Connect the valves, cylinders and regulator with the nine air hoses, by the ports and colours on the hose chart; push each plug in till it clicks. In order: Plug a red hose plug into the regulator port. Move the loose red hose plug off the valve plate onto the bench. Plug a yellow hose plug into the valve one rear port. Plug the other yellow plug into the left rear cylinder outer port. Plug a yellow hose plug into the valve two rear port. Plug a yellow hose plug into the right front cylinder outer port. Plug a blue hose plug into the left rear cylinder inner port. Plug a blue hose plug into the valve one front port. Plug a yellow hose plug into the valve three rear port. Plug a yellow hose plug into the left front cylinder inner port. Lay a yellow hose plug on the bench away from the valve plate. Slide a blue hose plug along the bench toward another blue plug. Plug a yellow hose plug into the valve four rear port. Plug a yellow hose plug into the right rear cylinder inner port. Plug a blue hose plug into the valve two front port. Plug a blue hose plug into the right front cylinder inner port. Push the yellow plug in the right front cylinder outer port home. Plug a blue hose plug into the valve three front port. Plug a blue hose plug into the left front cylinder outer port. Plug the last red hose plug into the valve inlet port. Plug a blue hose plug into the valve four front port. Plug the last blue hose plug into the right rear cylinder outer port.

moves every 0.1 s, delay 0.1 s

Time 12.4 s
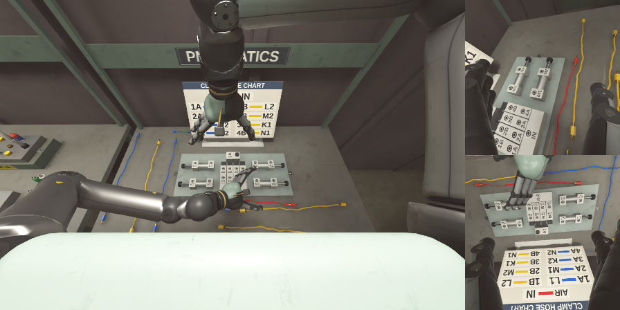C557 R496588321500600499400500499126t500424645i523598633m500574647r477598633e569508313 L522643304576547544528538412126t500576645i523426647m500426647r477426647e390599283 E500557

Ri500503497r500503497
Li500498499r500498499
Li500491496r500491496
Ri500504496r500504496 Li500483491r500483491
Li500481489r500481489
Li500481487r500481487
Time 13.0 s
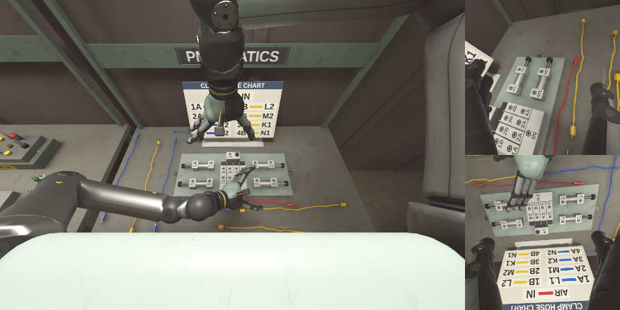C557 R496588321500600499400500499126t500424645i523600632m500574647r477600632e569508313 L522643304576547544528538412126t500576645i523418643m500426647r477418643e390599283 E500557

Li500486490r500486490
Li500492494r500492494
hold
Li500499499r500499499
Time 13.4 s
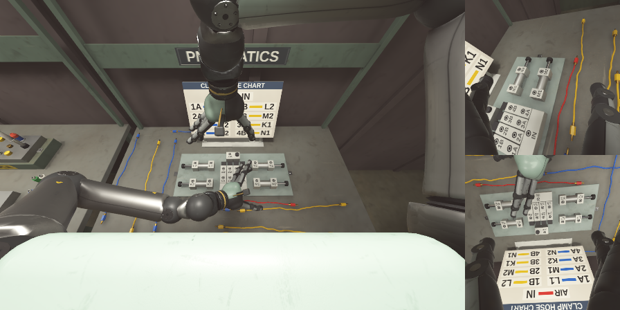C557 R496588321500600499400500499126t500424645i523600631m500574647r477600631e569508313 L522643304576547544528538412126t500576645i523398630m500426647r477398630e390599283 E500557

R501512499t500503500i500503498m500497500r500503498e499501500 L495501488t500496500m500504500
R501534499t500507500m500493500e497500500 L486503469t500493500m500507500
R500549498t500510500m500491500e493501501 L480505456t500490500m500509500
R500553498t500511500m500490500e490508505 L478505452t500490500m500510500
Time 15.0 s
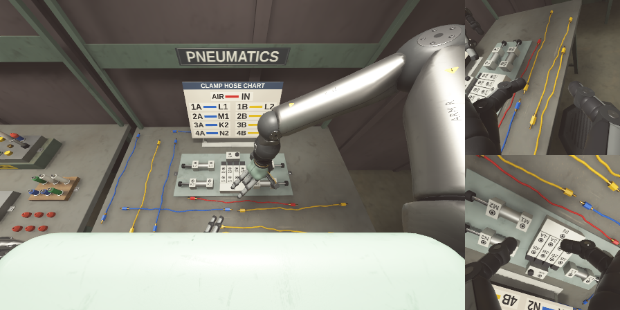C557 R529654314500600496419498442052t500458641i523603629m500528631r477603629e586534319 L497650255576547545527539412054t500544645i523397629m500472647r477397629e374601243 E500557

R544531488500476501500t500509490m500490500e549542481 Lt500490500m500504500
R544531488500477501500t500509494m500495500e546538476 Lt500489500e499499501
R544531489500477501500t500507498m500495500e543532472 Lt500488500
R543531490499476501500t500506500e540530469 Lt500496499i500501501m500507498r500501501
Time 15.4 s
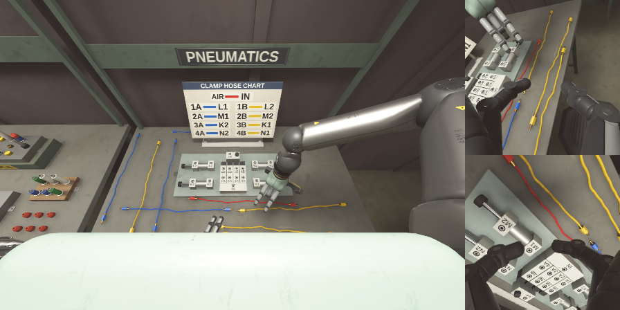C557 R548668310500600495443496418031t500470629i523603629m500518631r477603629e606551311 L497650255576547545527539412038t500533645i523397629m500477647r477397629e373600243 E500557

R542531490499477501500t500506501e534525469 Lt500487496i500505504m500521492r500505504
R542531490500477501500t500507500e532519468 Lt500498500i500501500m500499500r500501500
R543531489500476502500e528517467 Lt500497500m500498501
R544531489500476502500t500505500e524517467 Lt500501502i500497498m500488504r500497498
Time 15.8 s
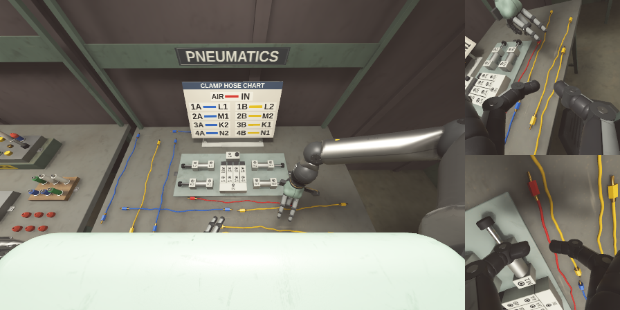C557 R567682305500600494476494403021t500477629i523603629m500516631r477603629e622562298 L497650255576547545527539412021t500525644i523400631m500486644r477400631e373601243 E500557

R533523492500482501500t500504500e517513475 Li500499499r500499499
R517511495t500504500 Li500499500r500499500
Rt500502498i500499501m500495498r500499501 Lm500498500
Rt500501499i500500501m500499500r500500501 Li500498498r500498498
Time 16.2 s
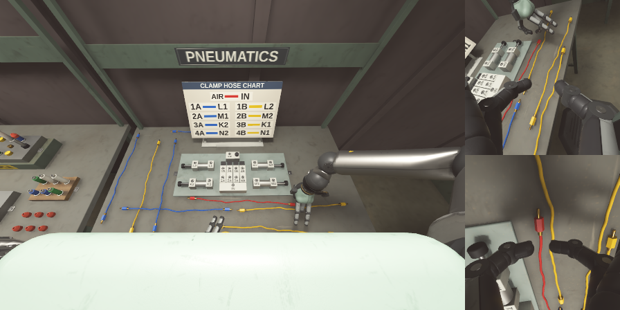C557 R578690303499600493496493400017t500481629i523603629m500515631r477603629e629567288 L497650255576547545527539412030t500525645i523399631m500478647r477399631e372601244 E500557

Rt500501500m500501500
hold
R499499499500499500500
R499499498t500501500i500501499r500501499
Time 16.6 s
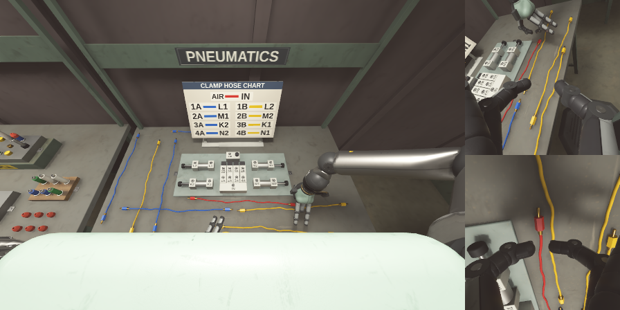C557 R578690303500600493496493400015t500482629i523602630m500515630r477601630e630567288 L497650255576547545527539412030t500525645i523399631m500477647r477399631e373601244 E500557

R499499498500500500500
hold
hold
R505518499500501500500t500498500i500502498m500502500r500502498
R510535499t500495500m500506500
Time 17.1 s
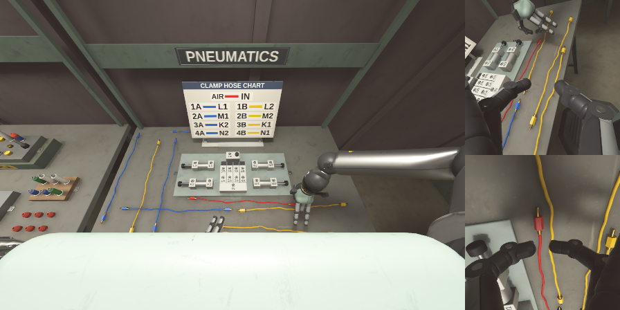C557 R578690303500600493496493400015t500483629i523601631m500516630r477601631e630567288 L497650255576547545527539412030t500525645i523399631m500477647r477399631e373601244 E500557

R509533499500501500500t500494500
R504519500
R501514499
R499512499t500499500
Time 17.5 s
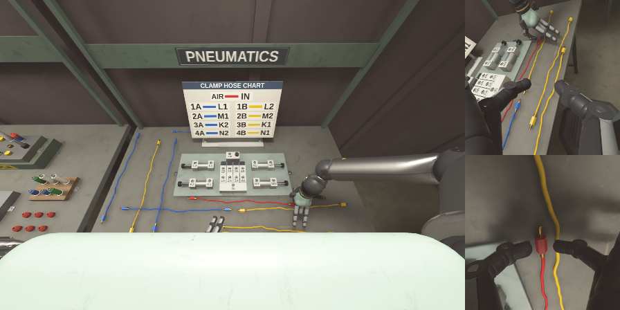C557 R581702303500600492495492400025t500478629i523601631m500521630r477601631e627573288 L497650255576547545527539412030t500525645i523399631m500477647r477399631e373601243 E500557

R499507499
hold
hold
Rt500498501m500501501
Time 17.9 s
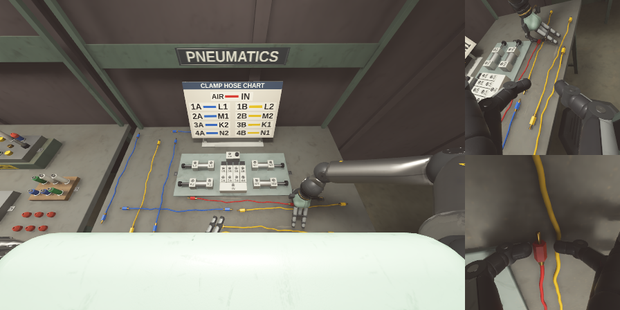C557 R581705303500600493495493400025t500478628i523601631m500521630r477601631e626575289 L497650255576547545527539412030t500525645i523399631m500477647r477399631e373601244 E500557

Rt500501501i500502498m500499501r500502498
Rt500504501m500496501
R500501501t500504501
Rt500504500i500502498m500501501r500502498
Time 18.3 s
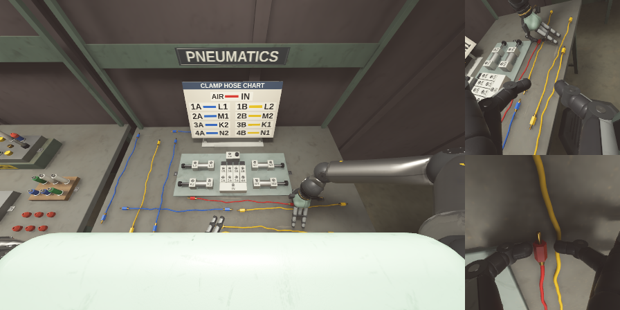C557 R581705303500600493495493400024t500479629i523601631m500521630r477601631e626575289 L497650255576547545527539412030t500525645i523399631m500477647r477399631e373601244 E500557

Rt500503500
Rt500503500
hold
Rt500503500m500501501
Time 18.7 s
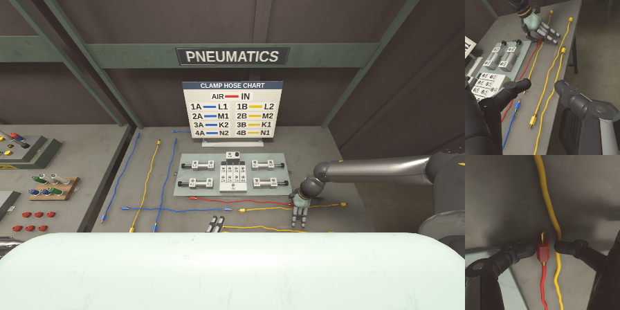C557 R581705303500600492495492400021t500483629i523600631m500522629r477600631e626575289 L497650255576547545527539412030t500525645i523399631m500477647r477399631e373601244 E500557

Rt500503500
hold
Rt500503500m500501501
hold
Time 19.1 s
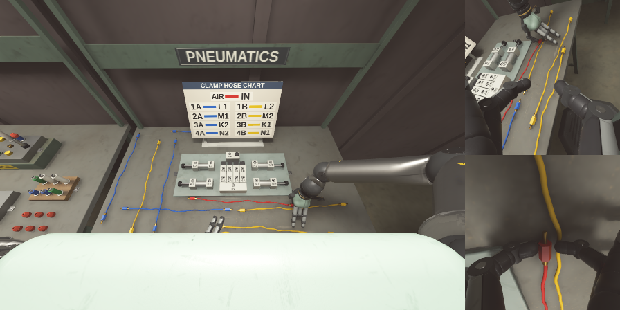C557 R581705303500600492495492400018t500486629i523600631m500522629r477600631e626575289 L497650255576547545527539412030t500525645i523399631m500477647r477399631e373601244 E500557

Rt500502500
Rt500502500
Rt500502500
Rt500502500m500501502
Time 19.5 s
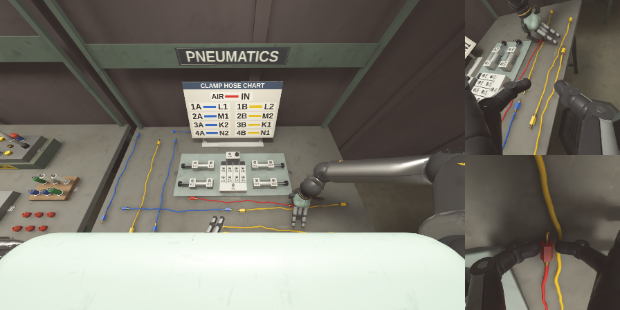C557 R581705303500600492495492400016t500488629i523600631m500522629r477600631e626575289 L497650255576547545527539412030t500525645i523399631m500477647r477399631e373601244 E500557

Rt500502500
Rt500502500
Rt500502500
Rt500502500
Rt500502500
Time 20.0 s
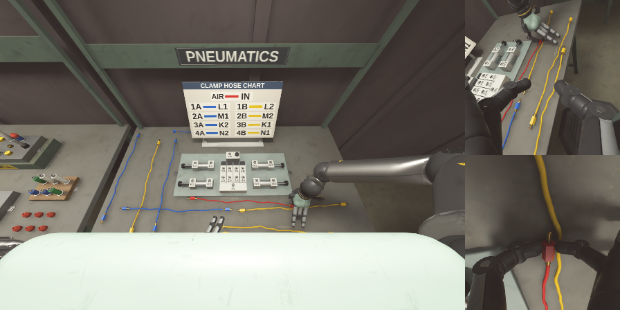C557 R581705303500600492495492400013t500491629i523600631m500522629r477600631e626575289 L497650255576547545527539412030t500525645i523399631m500477647r477399631e373601244 E500557

Rt500501498i500502498m500496499r500502498
R500499499i500501499r500501499 L502500500499500500500
R500490499501500500500i500500499 L513502508496498498500
R499479500502500501500r500500499 L525503516493497497500
R496474499507498505500t500501499i500501499m500497499 L530504519492496497500
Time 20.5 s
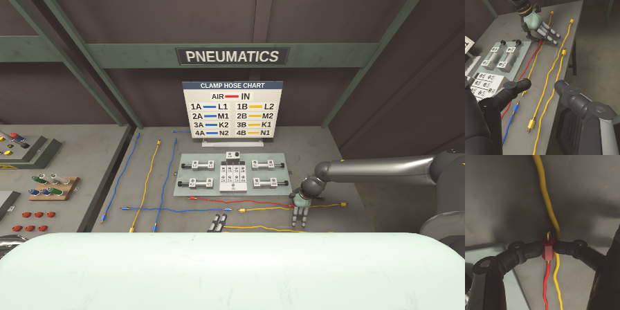C557 R581702303500600493495493400011t500492628i523598633m500520629r477599633e627574288 L501650258576547544530535411030t500525645i523399631m500477647r477399631e375603245 E500557

R493474496513495509500t500502499i500502499m500496499r500501499 L531504520492495497500
R490477494519493512500m500495499r500502499 L531503519492496497500
R488479493523492514500t500503498i500501499 L531504519491496497500
R487481494526492514500t500504498m500494498 L530504520491495497500
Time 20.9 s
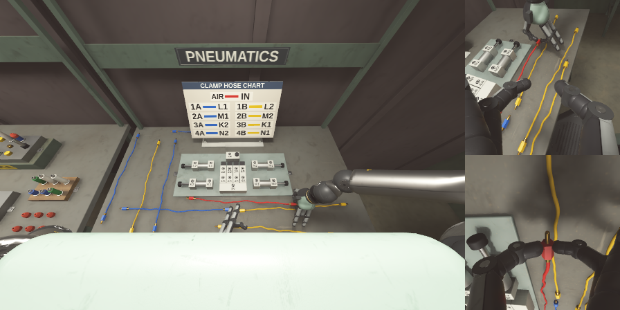C557 R577692302485598514502514401010t500491628i523598633m500519629r477597634e637568275 L514652267576549543537522410030t500525645i523399631m500477647r477399631e385613251 E500557

R487482495526493513500t500505497i500498502m500493497r500500499e515499449 L529504520492495497500
R487482496527493512500i500497502m500492497r500498501 L529504521492496497500
R488483496527493512500t500506496m500491496r500496503 L529504520491496497500e527509524
R488483496528494511500m500490495r500496503 L529504521491495497500e527508523
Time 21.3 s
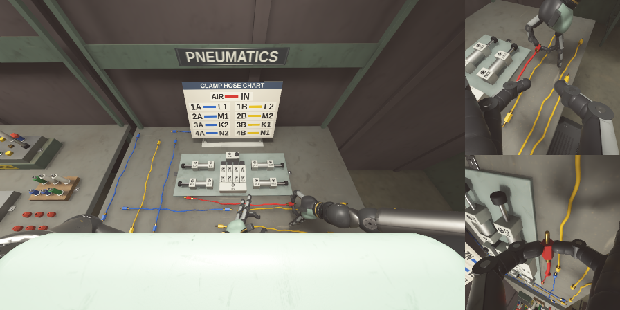C557 R571684301465582545507550414010t500492628i523595635m500519629r477596634e644567255 L527655276576550542544508411030t500525645i523399631m500477647r477399631e396619260 E500557

R487483496529495511500t500507496i500497502m500489495r500496503e496522494 L529504521492495497500e527507520
R486483495529495510500e492530498 L530504520492495497500
R487484494529496509500t500508495i500496502m500488494r500497502e489536498 L529503519492496497500
R486484495529497509500i500497502m500486494e484543498 L529503519492496497500
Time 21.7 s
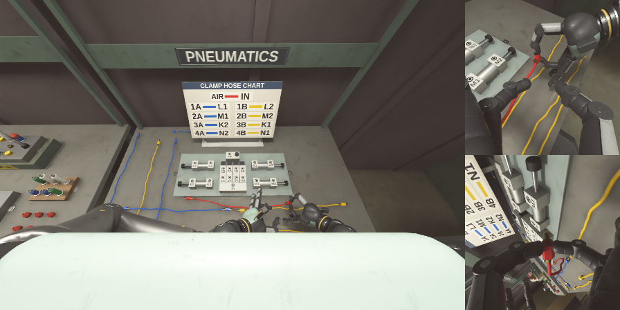C557 R566676300450552569503581441009t500492628i523593637m500519629r477592637e643574251 L541657285575552541551493414030t500525645i523399631m500477647r477399631e408622269 E500557

R486486495527498509500 L527503518492496497500
R489490496518499506500t500509494i500498501m500485492r500498501 L517502511495497498500
Rt500510493i500498501m500484491r500498501
L498499498500500500500
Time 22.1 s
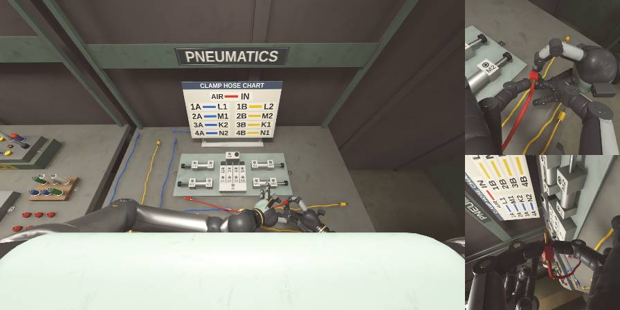C557 R561671299444524580495595469009t500492628i523589639m500519630r477590639e637589250 L550658292575553540555484418030t500525645i523399631m500477647r477399631e417624273 E500557

Rt500511493i500499501m500482490r500498501 L498499498
hold
Rt500512492i500498501m500481489r500498501
hold
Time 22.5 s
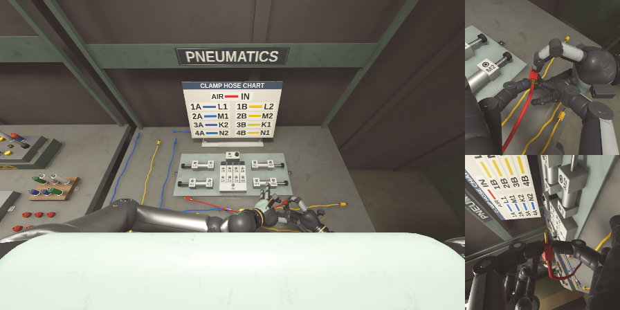C557 R562671299444523580495595469009t500492629i523588640m500519630r477588640e637590250 L550658292575553540555484418030t500525645i523399631m500477647r477399631e418624273 E500557

Rt500512491i500498501m500479487r500498501 L500501500
L502507503499500499500
Rt500513491i500498501m500478487r500498502 L506513507498500498500
L508516509e507500504
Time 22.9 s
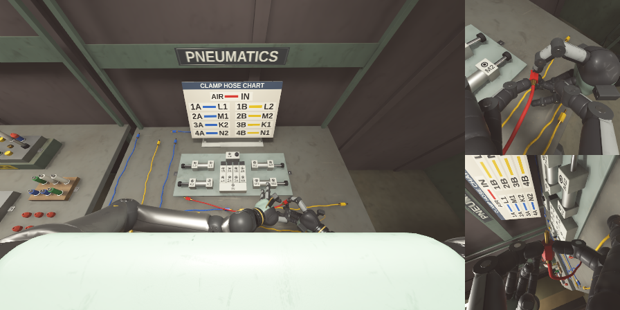C557 R561671299444523580495595469009t500493628i523586641m500519630r477586641e636590250 L551660293576553539554483418030t500525645i523399631m500477647r477399631e418624273 E500557

Rt500514490i500498501m500477485r500498502 L508516509499500498500e508500505
L508516509498500498500
Rt500515489i500498502m500475484 L507515508498501498500
L504509505
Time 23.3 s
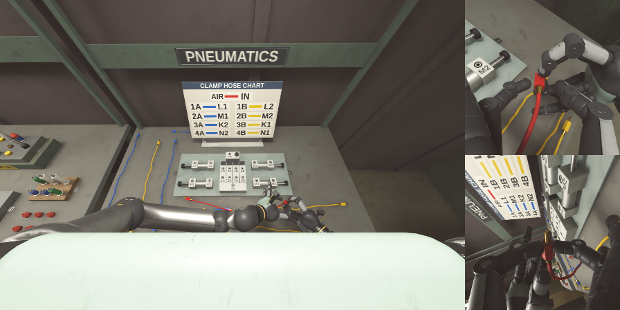C557 R561671299444523580495595469009t500493629i523584642m500519630r477584642e636590250 L555667298577551538554479418030t500525645i523399631m500477647r477399631e422625274 E500557

Rt500515488i500497502m500474482 L500502501500500499500
L499499499
Rt500516487i500499500m500473481
Ri500499500m500472481r500499500
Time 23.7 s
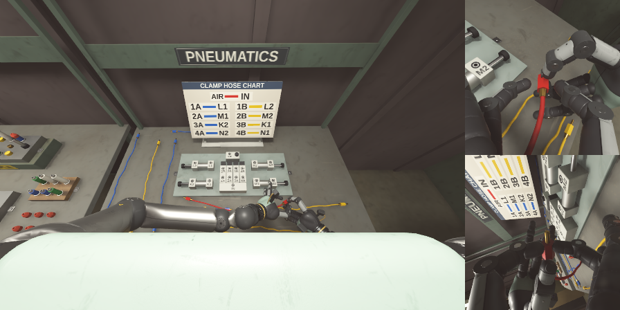C557 R561671299444523580495595469009t500493629i523582644m500519630r477584643e636590250 L556669299578551537553478418030t500525645i523399631m500477647r477399631e423625274 E500557

Rt500517487i500498501m500472480
Rt500517486m500471479r500498501
Ri500497501r500496502 L498499499
hold
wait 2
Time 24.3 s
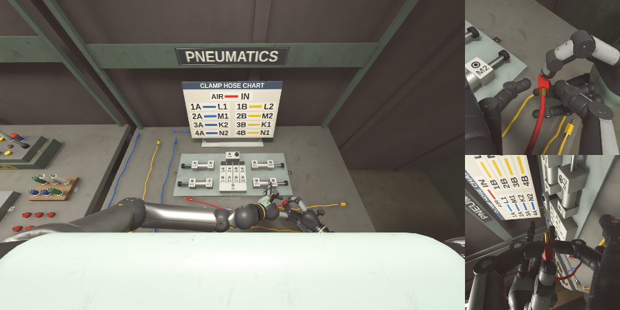C557 R561671299444523580495595469009t500493629i523578645m500519630r477580645e636590250 L556669299578551537553478418030t500525645i523399631m500477647r477399631e422625274 E500557

L499499499t500495500i500498498m500503500r500498498
Lt500492500m500507500
Lt500489500m500510500
Lt500494500m500505500
Lt500494500m500505500
